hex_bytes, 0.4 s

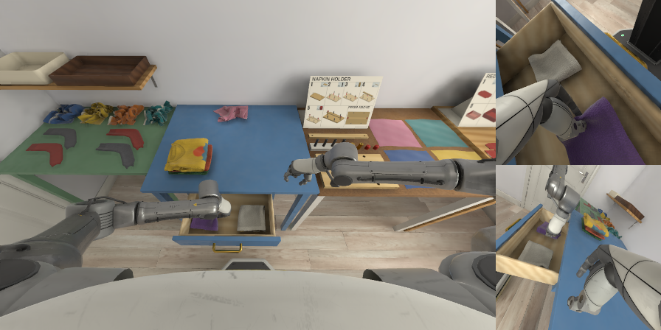R 202 628 364, -3 100 1, -95 -4 32, 27, tips 14 21 134, 17 80 135, 7 47 80, -11 43 71. L -158 813 275, -49 87 0, -87 -49 1, 0, tips 17 -40 133, 17 -62 134, 7 -48 68, -11 -46 60. Base. Head 0 54. Camera 1500, 0 81 58, 100 0 0

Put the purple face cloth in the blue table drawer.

7FE7FC801800800800BED8008008008008008008008008008008008007FE73080078B7F87F4FFF800800800800800800800800800800800800800800800800800
